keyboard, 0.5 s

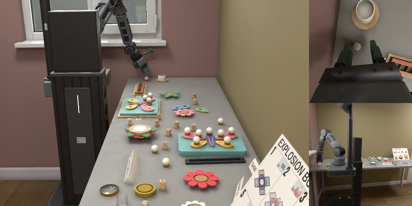R -62 541 2373, 51 84 20, 37 0 -93, 49. Base. Camera 612, -1 30 95, 100 2 0

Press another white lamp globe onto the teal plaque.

> d5 f14 w17
